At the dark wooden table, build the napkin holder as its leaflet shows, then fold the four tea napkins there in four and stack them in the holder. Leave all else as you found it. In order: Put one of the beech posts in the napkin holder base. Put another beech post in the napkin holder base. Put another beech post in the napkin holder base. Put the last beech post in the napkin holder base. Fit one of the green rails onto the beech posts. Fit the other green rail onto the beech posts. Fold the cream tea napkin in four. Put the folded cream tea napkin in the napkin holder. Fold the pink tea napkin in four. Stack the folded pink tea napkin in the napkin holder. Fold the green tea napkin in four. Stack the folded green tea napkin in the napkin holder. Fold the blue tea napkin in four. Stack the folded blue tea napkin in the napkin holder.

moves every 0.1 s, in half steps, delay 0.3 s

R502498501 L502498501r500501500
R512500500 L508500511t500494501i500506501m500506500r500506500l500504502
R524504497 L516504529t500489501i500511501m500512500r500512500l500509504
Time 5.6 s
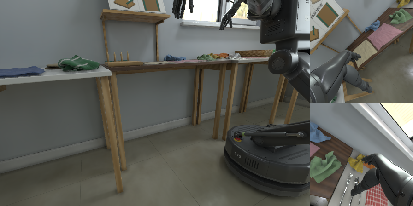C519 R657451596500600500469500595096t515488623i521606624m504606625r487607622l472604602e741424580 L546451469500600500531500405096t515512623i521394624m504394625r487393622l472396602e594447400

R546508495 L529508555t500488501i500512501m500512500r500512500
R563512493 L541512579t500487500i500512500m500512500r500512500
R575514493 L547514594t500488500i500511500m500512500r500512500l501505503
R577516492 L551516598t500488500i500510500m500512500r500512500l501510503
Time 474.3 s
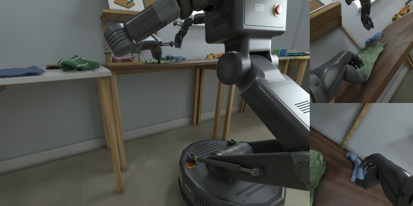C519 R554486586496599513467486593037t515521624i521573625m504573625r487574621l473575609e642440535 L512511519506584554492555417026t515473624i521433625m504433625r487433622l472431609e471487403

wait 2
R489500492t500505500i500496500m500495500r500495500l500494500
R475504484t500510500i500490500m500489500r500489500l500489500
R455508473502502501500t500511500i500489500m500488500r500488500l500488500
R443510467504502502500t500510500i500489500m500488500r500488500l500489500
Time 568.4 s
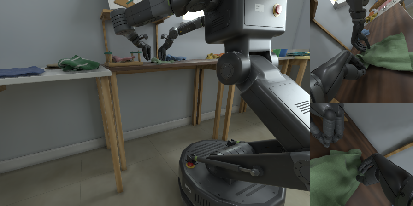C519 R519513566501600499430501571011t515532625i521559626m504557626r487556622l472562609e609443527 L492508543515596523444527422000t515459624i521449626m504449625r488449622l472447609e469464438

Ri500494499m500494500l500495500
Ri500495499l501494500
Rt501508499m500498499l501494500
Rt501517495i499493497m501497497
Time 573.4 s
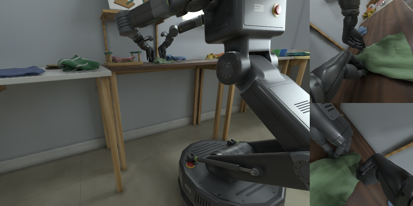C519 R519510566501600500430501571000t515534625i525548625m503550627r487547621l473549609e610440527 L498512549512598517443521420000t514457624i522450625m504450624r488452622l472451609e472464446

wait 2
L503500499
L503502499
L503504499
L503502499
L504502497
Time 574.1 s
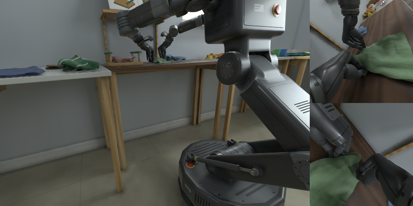C519 R519510566501600500430501571000t515534625i525548625m503550627r487547621l473549609e610440527 L498513549512598517443521420000t512457623i518450625m504450624r488453622l472451609e472465446

L504502497
L504504497
L503506499
L503498499
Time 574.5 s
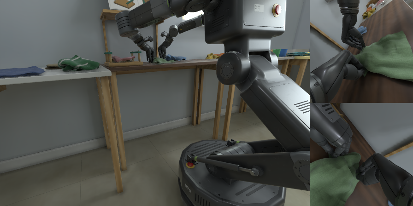C519 R519510566501600500430501571000t515534625i525548625m503550627r487547621l473549609e610440527 L498513549512598517443521420000t512457623i518450625m504450624r488453622l472451609e472465446

hold
hold
hold
hold
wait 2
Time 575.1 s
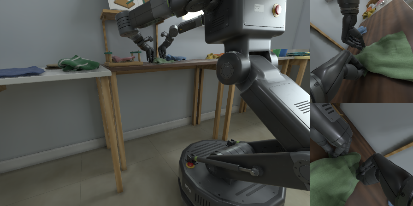C519 R519510566501600500430501571000t515534625i525548625m503550627r487547621l473549609e610440527 L498513549512598517443521420000t512457623i518450625m504450624r488453622l472451609e472465446

hold
L503500499
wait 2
R508494502
R514492503500502500500
R521486507502504501500
R527486508502506501500
R531486510499508502500 Lt505481492
R534492509499508502500
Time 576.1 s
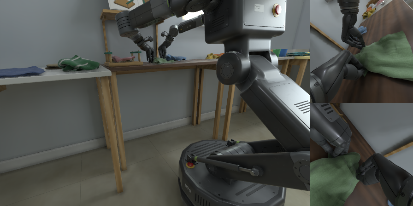C519 R520509566501600500430501571000t515534625i525548625m503550627r487547621l473549609e611440528 L498513549512598517443521420000t512457623i518450625m504450624r488453622l472451609e472465446

R534496509500508500500
R535498507500506500500
R534498509500508500500
R534500509500508500500
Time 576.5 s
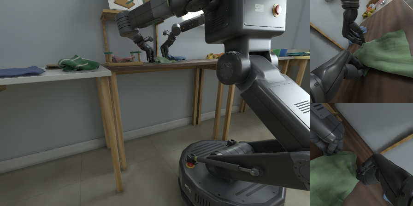C519 R525507568500600500433500575000t515534625i525548625m503550627r487547621l473549609e616437529 L498513549512598517443521420000t512457623i518450625m504450624r488453622l472451609e472465446

R534500509500508500500
R532500508500506500500
R528500506500506500500
R523498504
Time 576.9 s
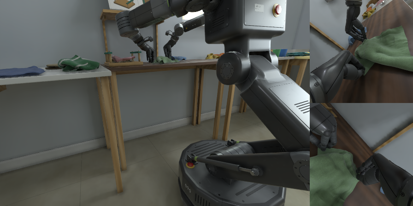C519 R531507570500600500437500578000t515534625i525548625m503550627r487547621l473549609e620436531 L498513549512598517443521420000t512457623i518450625m504450624r488453622l472451609e472465446

hold
R506498501500502500500
hold
R501498498
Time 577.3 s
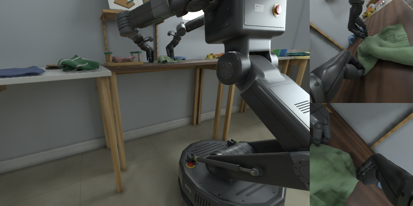C519 R536508572500600500440500580000t515534625i525548625m503550627r487547621l473549609e624435532 L498513549512598517443521420000t512457623i518450625m504450624r488453622l472451609e472465446

hold
hold
hold
R506498497
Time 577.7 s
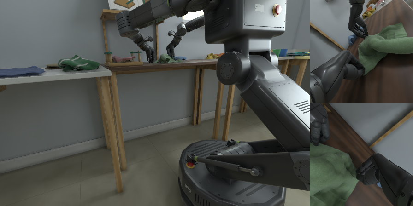C519 R537508572500600500441500581000t515534625i525548625m503550627r487547621l473549609e624435532 L498513549512598517443521420000t512457623i518450625m504450624r488453622l472451609e472465446

R510498494500502500500
R517498489
R521498486500504500500
R524498486500506500500
R524498486500506500500
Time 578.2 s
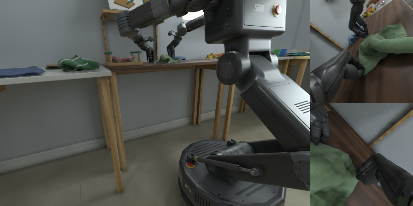C519 R538508571500600500441500581000t515534625i525548625m503550627r487547621l473549609e625434532 L498513549512598517443521420000t512457623i518450625m504450624r488453622l472451609e472465446

R523498483500504500500
R522496485500504500500
R520498488500504500500
R515498490500504500500
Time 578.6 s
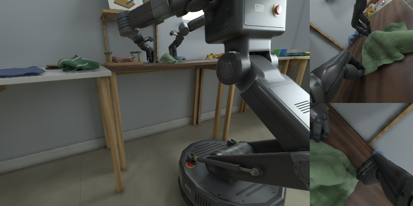C519 R541508569500600500444500583000t515534625i525548625m503550627r487547621l473549609e628432532 L498513549512598517443521420000t512457623i518450625m504450624r488453622l472451609e472465446

hold
hold
hold
R503498499
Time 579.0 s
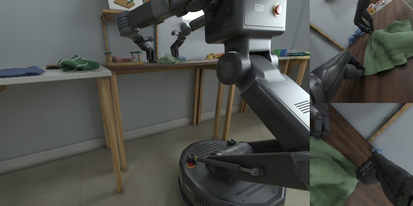C519 R544508567500600500446500584000t515534625i525547625m503550627r487547621l473549609e631431533 L498513549512598517443521420000t512457623i518450625m504450624r488453622l472451609e472465446

R502498501 L500500500
R498498504 L498500504500498500500
R493500508 L493500508500496500500
R490502510502502501500 L488500514500494500500
R485504515 L482500520500492500500
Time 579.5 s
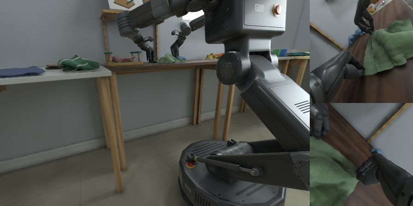C519 R545508567500600500446500584000t515534625i525547625m503550627r487547621l473549609e631431533 L498513549512598517443521420000t512457623i518450625m504450624r488453622l472451609e473465446

R482502515502502501500 L480500521500490500500
R484502516502502501500 L480500521500490500500
R484502516502504501500 L480502521499490502500
R484504516 L481502522499490502500
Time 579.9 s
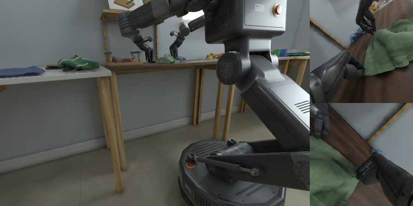C519 R542508569500600501447499585000t515534625i525547625m503550627r487547621l473549609e629432532 L496513552512598517447521418000t512457623i518450625m504450624r488453622l472451609e474465448

R484502516502502501500 L480502521499490502500
R484502516502502501500 L480502521502490501500
R484502516 L480502521502490501500
R484504516502502501500 L480502521502490501500
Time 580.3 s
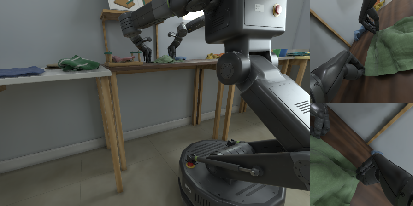C519 R539509572500600501449499586000t515534625i525547625m503550627r487547621l473549609e625434532 L492513556511598517452521415000t513457623i518450625m504450624r488453622l472451609e475465451

R484502516502502501500 L480502521499490502500
R485502515 L481502522499492502500
R489500512502502501500 L484502516499494502500
R492502507502502501500 L490502510500496500500
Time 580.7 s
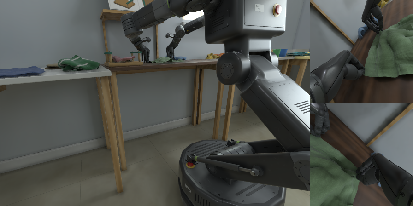C519 R535510576499600502449498586000t515534625i525547625m503550627r487547621l473549609e621437531 L488513560510598519457521412000t513457623i518450625m504450624r488453622l472451609e477465454

L494502503
L497502501502498501500
hold
R503496499
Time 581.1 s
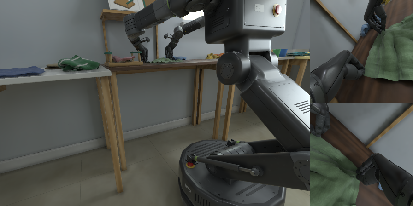C519 R533511578499600503451497587000t515534625i525547625m503550627r487547621l473549609e618439530 L485513563509598518460521410000t513457623i518450625m504450624r488453622l472451609e479465457

hold
L501496498
L501488498
L503470495
L505454491e489472494
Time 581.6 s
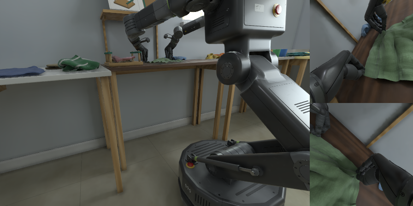C519 R533511578499600503451497587000t515534625i525547625m503550627r487547621l473549609e618439530 L485513563509598519461521410000t513457623i518450625m504450624r488453622l472451609e479465457

L505458491
hold
hold
L503498499t504483493i502510496r500496500l500496500
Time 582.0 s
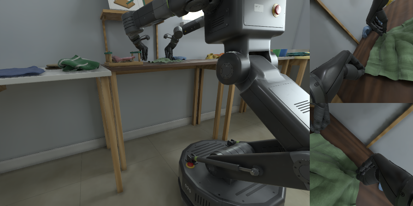C519 R533511578499600503451497587000t515534625i525547625m503550627r487547621l473549609e618439530 L485508562509598519461521410000t512457623i518450625m504450624r488453622l472451609e478463456

Lt503492497i503505498m500501500
Lt502500499i503501500m500499501r500497500
L505494491i501499500
L513490480500498500500
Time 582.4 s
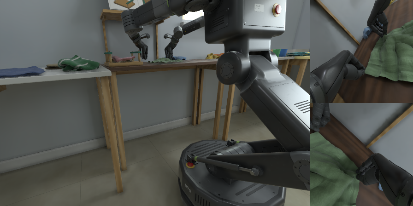C519 R533511578499600503451497587000t515534625i525547625m503550627r487547621l473549609e618439530 L486507562509598519461521410000t513457623i519450625m504450624r488451622l472449609e477461455

L519482465500496500500
L530472450500494500500
L536470438500494500500
L543470434500494500500m500500499
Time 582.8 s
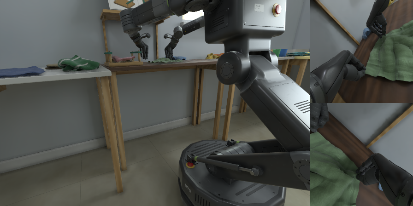C519 R533511578499600503451497587000t515534625i525547625m503550627r487547621l473549609e618439530 L487506560509598519461521410000t513460623i521451625m504449625r488449622l472447609e476460453

L545478434499494502500
L548486437i501498500e477476454
L551494439498496499500
L554496438499496497500
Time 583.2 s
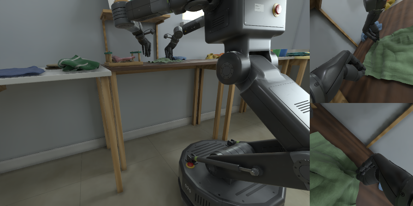C519 R533511578499600503451497587000t515534625i525547625m503550627r487547621l473549609e618439530 L493501549507598520465521409000t513460623i521451625m504449625r488449622l472447609e469457442

L556496439498494499500
L556498439500496500500
L555506441500496500500t501498499
L553516445
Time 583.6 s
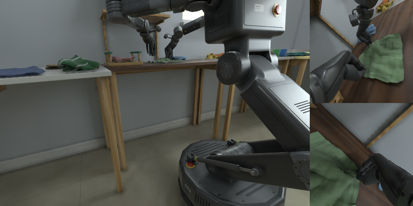C519 R533511578499600503451497587000t515534625i525547625m503550627r487547621l473549609e618439530 L502500537507598520468521408000t513460623i522451625m504449625r488449622l472447609e465453433

L547522451
L538522464
L525516475e500504496
L513508489
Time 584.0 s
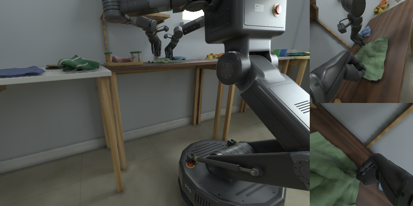C519 R533511578499600503451497587000t515534625i525547625m503550627r487547621l473549609e618439530 L512502527506598520470521407000t513460623i522452625m504449624r488449622l472447609e464453427

hold
hold
L505502503
L506506506
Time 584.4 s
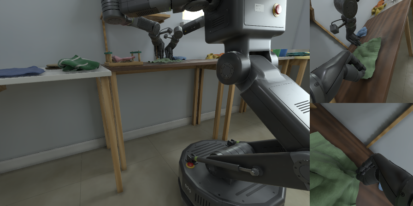C519 R533511578499600503451497587000t515534625i525547625m503550627r487547621l473549609e618439530 L516505523506598520470521407000t513460623i522452625m504449624r488449622l472447609e463455425

L510512510
L510516515
L512518516
L512518516
L511516513t501497499
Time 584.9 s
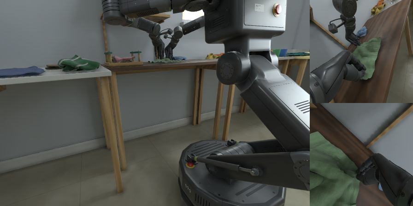C519 R533511578499600503451497587000t515534625i525547625m503550627r487547621l473549609e617439530 L517506524506598520470521407000t513460623i522452625m504449624r488449622l472447609e464455426

L508510511
L504504505
hold
hold
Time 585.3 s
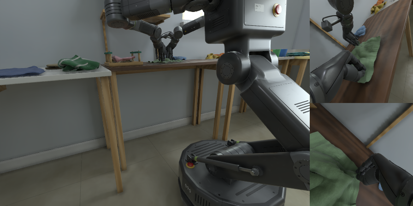C519 R533511578499600503451497587000t515534625i525547625m503550627r487547621l473549609e617439530 L519510527507598520470521407000t513460623i522452625m504449624r488449622l472447609e465458430

hold
L503498499
L503500499
L503504499
L503506499
L503506499
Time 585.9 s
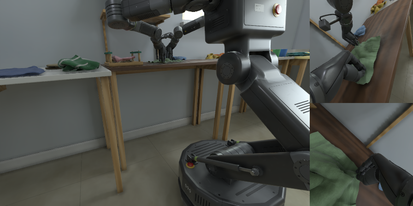C519 R533511578499600503451497587000t515534625i525547625m503550627r487547621l473549609e617439530 L519511528506598520470521407000t513460623i522452625m504449624r488449622l472447609e465458431

L503504499
L501502498
L501502498
L501502498
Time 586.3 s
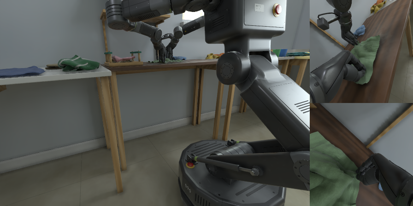C519 R533511578499600503451497587000t515534625i525547625m503550627r487547621l473549609e617439530 L519512528507598520470521407000t513460623i522452625m504449624r488449622l472447609e465459431

L503502499
L503502499t502494499i500504499m500501500r500504500l501504500
Lt503486496i499508497m500503499
L503498499t504480492i498511495m500505498
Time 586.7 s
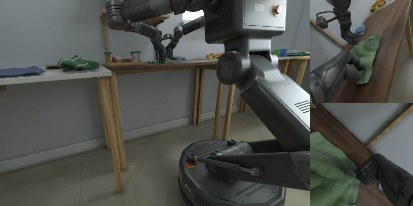C519 R533511578499600503451497587000t515534625i525547625m503550627r487547621l473549609e617439530 L519513528506598520470521407000t513460623i522452625m504449624r488449622l472447609e465459431

Ll500501500
Lt504483493i497511495
hold
Lt504483494i496511495
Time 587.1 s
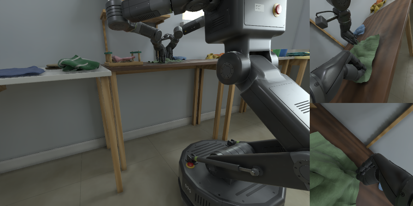C519 R533511578499600503451497587000t515534625i525547625m503550627r487547621l473549609e617439530 L519514528506598520470521407000t513456623i523452625m504450625r488453622l473451609e465459431

hold
Lt505483493
Li501514494
L502498501
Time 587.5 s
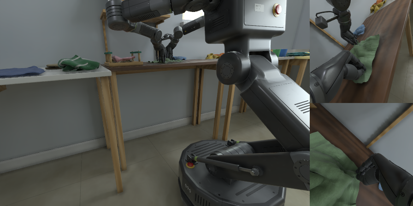C519 R533511578499600503451497587000t515534625i525547625m503550627r487547621l473549609e617439530 L519513528506598520470521407000t512455623i520451625m503449625r488453622l472451609e465459431

L499500497
L495500493
L489498487
L487498486t507483493
L487498486
L489498487
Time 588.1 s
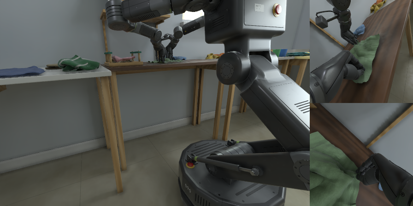C519 R533511578499600503451497587000t515534625i525547625m503550627r487547621l473549609e617439530 L518514527506598520470521407000t510455623i517450625m503448625r488453622l472451609e465459430

L489498487
L487498486
L489498487
L489498487
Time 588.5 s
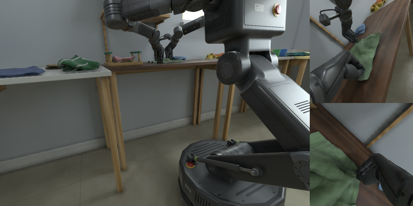C519 R533511578499600503451497587000t515534625i525547625m503550627r487547621l473549609e617439530 L516513525506598520470521407000t510455623i517450625m503448625r488453622l472451609e464459427

L491498491
hold
L501498498
L501498498
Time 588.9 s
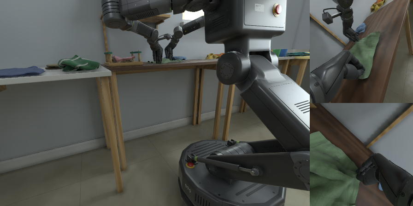C519 R533511578499600503451497587000t515534625i525547625m503550627r487547621l473549609e617439530 L513513523506598520470521407000t510455623i517450625m503448625r488453622l472451609e463458424

hold
R503498499
R503502499498500499500
R504508500496500498500
R503512499494500499500
R503512499
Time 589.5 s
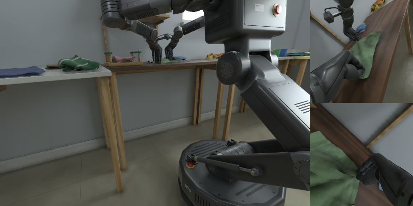C519 R533511578499600503451497587000t515534625i525547625m503550627r487547621l473549609e617439530 L512513522506598520470521407000t510455623i517450625m503448625r488453622l472451609e463458423

R504508497496500498500
R504504497498500499500
hold
hold
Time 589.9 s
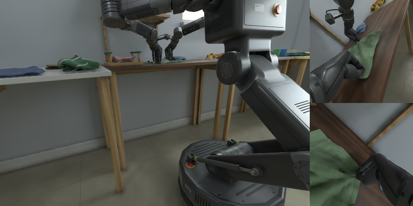C519 R533513578500600500451500587000t515534625i525548625m503550627r487547621l473549609e617441530 L512513522506598520470521407000t510455623i517450625m503448625r488453622l472451609e463458423

hold
hold
R503498499
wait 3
Rt502524491i495490495m501492495r500501501l499501500
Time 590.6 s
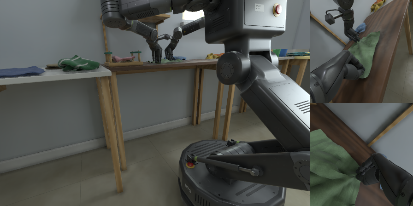C519 R533513578500600499451501587000t515534625i525547625m503550627r487547621l473549609e617441530 L512514522506598520470521407000t510455623i517450625m503448625r488453622l472451609e463458423

Rt501512495i496500499m501502497r499509502l497509501
Rt500494499i497516501m501514500r499522502l498521501
Rt500483500i499522501m500522500r500528501l501527500
Rt500479501i499523500m501518499r501519499
Rt500487501i499515500m501514499r501509498l502509499
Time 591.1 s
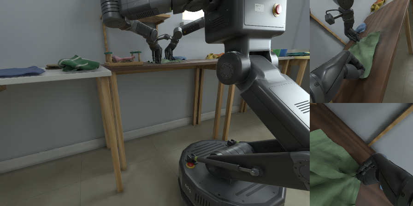C519 R533513578500600499451501587001t515536624i523551625m503552626r487553623l471554610e617441530 L512513522506598520470521407000t510455623i517450625m503448625r488453622l472451609e463458423

Rt500496500i499507499l501503499
hold
hold
hold
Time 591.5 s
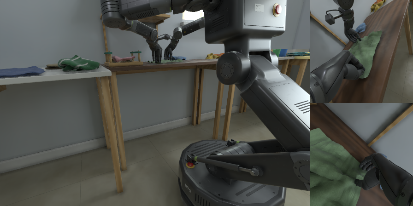C519 R533513578500600499451501587043t515517625i521575626m504574625r487576622l472578610e617441530 L512513522506598520470521407000t510455623i517450625m503448625r488453622l472451609e463458423

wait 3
R503492499 L503490499
R504484497 L503480499
R504468497 L503464499
R504458497 L503456499
R503464499 L503466499
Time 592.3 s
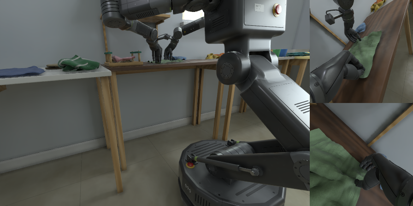C519 R533512578500600499451501587044t515517624i521576625m505577625r487577622l473578609e617441530 L512513522506598520470521407000t510455623i517450625m503448625r488453622l472451609e463458423

hold
Lt505493497i503505498m501503498r500496500l500496500
L503498499t504501500i504501500m501501500
Li503500500
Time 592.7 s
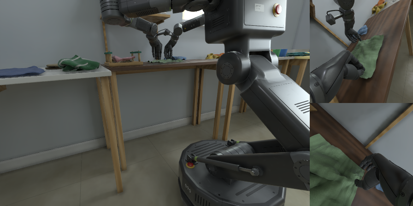C519 R533506578500600499451501587044t515517624i521576625m505577625r487577622l473578609e618437530 L512507522506598520470521407000t510455623i517450625m503448625r488453622l472451609e463455422

R505496496t500498500i500501500m499501500r500502500l500502500 L499494502497496501500t502503500i501498500m500498500r499497500l499497500
R507492490500498500500 L494492511497492501500t501513502i501488502m500489501r499487501l499492501
R511488483500496500500m500501500 L489488521495486502500t501525501i502477501m499479500r500476501l499478501
R518482476502494501500 L481484531492482502500t501525501i500478501m500478500r501482500l500480500
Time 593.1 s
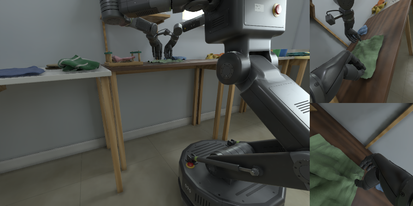C519 R533506578500600499451501587044t515517624i521576625m504577625r487577622l473578609e618437530 L512507522506598520470521407000t513457623i522450626m504448626r488449622l472447609e463455422

R520480472502494501500 L475478537489478503500i499483498m500485499
R522478469500494500500 L474478540487474502500i499492499r500493499l501491499
R520480468500494500500 L475478541487472502500l501494499
R521482466500492500500 L474480543487470502500t501500500e518480555
